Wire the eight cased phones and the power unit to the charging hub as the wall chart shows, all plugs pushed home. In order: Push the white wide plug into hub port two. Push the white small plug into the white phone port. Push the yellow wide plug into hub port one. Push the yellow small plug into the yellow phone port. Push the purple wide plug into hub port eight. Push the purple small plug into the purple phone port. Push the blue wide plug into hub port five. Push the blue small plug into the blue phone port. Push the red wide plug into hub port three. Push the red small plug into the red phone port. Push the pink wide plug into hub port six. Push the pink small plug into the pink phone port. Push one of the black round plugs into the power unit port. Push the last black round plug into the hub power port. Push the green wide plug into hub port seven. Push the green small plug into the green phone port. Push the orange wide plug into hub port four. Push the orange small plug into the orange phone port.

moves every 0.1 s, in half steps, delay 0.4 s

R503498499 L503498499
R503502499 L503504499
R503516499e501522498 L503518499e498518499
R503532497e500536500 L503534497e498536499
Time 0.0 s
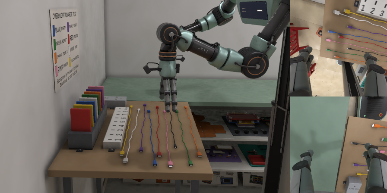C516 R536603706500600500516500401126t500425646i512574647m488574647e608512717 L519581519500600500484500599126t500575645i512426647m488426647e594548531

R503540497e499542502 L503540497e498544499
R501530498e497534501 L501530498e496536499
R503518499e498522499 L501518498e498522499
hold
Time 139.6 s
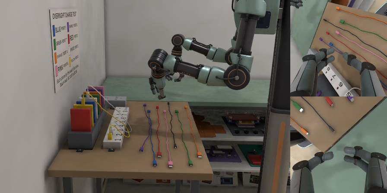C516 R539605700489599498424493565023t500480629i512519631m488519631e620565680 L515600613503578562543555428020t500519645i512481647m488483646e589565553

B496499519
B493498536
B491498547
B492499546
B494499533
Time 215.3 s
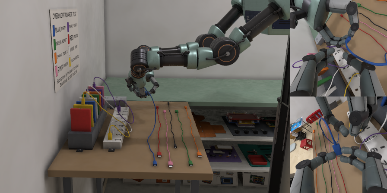C516 R502599600506570429409534525009t500486629i512513631m488510630e576545652 L491591592492570571561560448020t500519646i512482646m488482647e575541550

L507504505t500494500i500505500
L505504504t500494500m500506500
L505504504t500494500i500505500m500506500
L503502503t500494500i500505500m500506500
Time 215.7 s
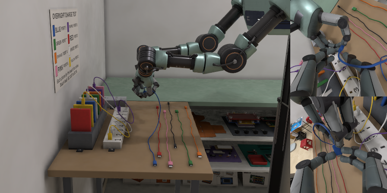C516 R502599600506570429409534525009t500486629i512513631m488510630e576545652 L498592594492572569562558447020t500519646i512482646m488482647e583548553

Lt500494500i500505500m500506500
L504498501t500499500i500501500m500506500
Lt500500499m500506499
L503500503m500506500
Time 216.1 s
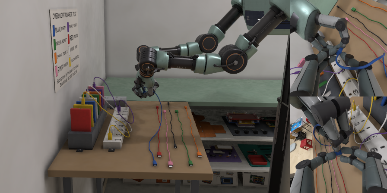C516 R501599600506570429409534525009t500486629i512513631m488510630e576545652 L499593595492573568562557446008t500512646i512487647m488488647e584548553

Lt500492497i500506498m500504498
Lt500480490i500515493m500512493
L504500501t500471483i500522489m500518488
Li500522489
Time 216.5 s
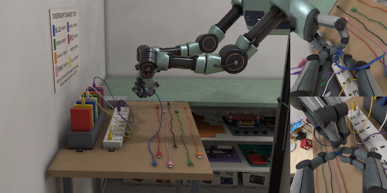C516 R502599600506570429409534525009t500486629i512513631m488510631e576545652 L499593595492573568562557446001t500510646i512489647m488495647e584548553

Rt500507497i500491496 Lt500473483i500523488m500516490
Rt500507496i500490495m500497498 L503498503t500472481i500526487m500517490
Rt500508496m500496498 L503500503
Rt500509495i500489494
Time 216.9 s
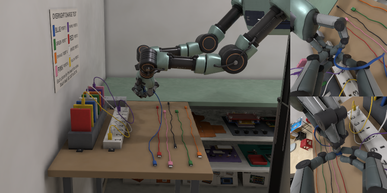C516 R502599600506570429409534525009t500486629i512513631m488510631e576545652 L499594595492573568562557446000t500506645i512490647m488501644e584548553

L503500503
Rm500496497
hold
hold
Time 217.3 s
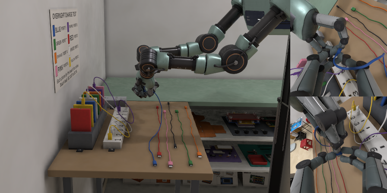C516 R502599600506570429409534525008t500486629i512513631m488510631e576545652 L499594595492573568562557446000t500505644i512489647m488502643e584548554

Rt500504498i500494498m500498499
Rt500499500i500500501m500500501
Rt500498500i500502500m500502500
Rt500497500i500503500m500503500
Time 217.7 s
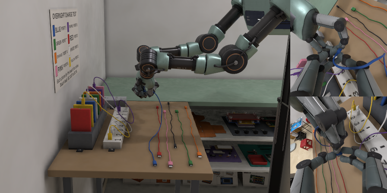C516 R502599600506570429409534525008t500487629i512513630m488510631e576545652 L499594596492573568562557446000t500505644i512489647m488502643e584548554

Rt500496500i500504500m500504500
Rt500495500i500505500m500508500
Ri500505500m500509499 Lt500477486i500522489m500512493
Ri500502500m500508499 Lt500483491i500518492m500508496
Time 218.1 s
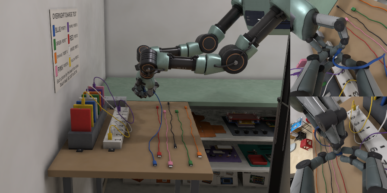C516 R502599600506570429409534525010t500486630i512515631m488511631e576545652 L499594596492573568562557446000t500505644i512489647m488502643e584548554

Ri500499499m500503499 Lt500488494i500513494m500504498
Ri500498500m500499500
Ri500499500
hold
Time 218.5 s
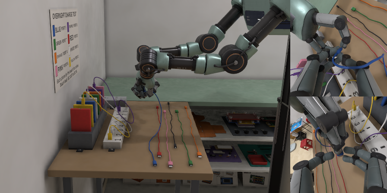C516 R502599600506570429409534525021t500481629i512520631m488518631e576545652 L499594596492573568562557446000t500505644i512489647m488502643e584548554

hold
hold
R504498506
R506502513
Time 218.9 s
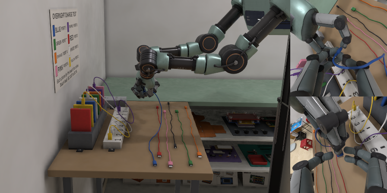C516 R502599600506570429409534525023t500480629i512519631m488520631e576545652 L499594596492573568562557446000t500506644i512488647m488501644e584548554

R507506522
R507510531
R507510533
R506506528
R504502517
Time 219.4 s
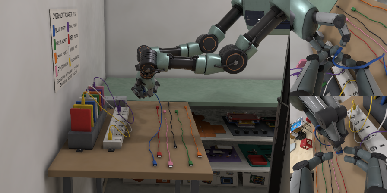C516 R502600601506570429409534525023t500480629i512519631m488519631e577546653 L499594596492573568562557446000t500506644i512488647m488501644e584548554

hold
R504498501
hold
hold
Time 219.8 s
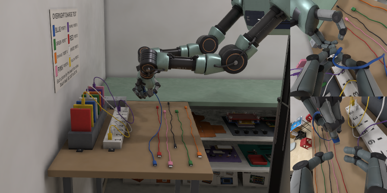C516 R503602608506570429409534525023t500480629i512519631m488519631e578547657 L499594596492573568562557446000t500506644i512488647m488501644e584548554

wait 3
R506500507500496506500 L503498499497500501500
R512502513501490513500 L501498496
R519504522500484522500 L500500494495500502500
R522504526501480526500 L500500489493498502500
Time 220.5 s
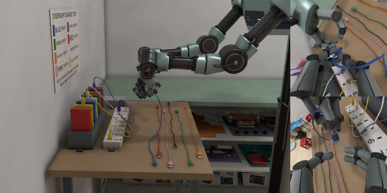C516 R503602608506570429409534525023t500480629i512519631m488519631e578547657 L499594596492573568562557446000t500506644i512488647m488501644e584548554

R523506528502478529500 L500500489493498502500
R523506528501478530500 L500500489495498502500
R527504530503478531500 L499500491495500502500
R528500526504478529500 L499500491493500502500
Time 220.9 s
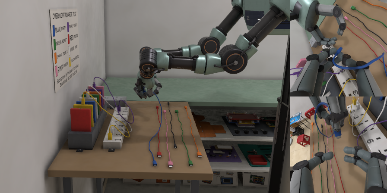C516 R505603611505571429405525519023t500480629i512519631m488519631e581550658 L499595595492574567561557445000t500506644i512488647m488501644e584548554

R529500524504478527500 L500500489493498502500
R529500524502478527500 L500500489495498502500
R531498525504476527500 L500500489494498504500
R534496524504476527500 L500500489492498503500
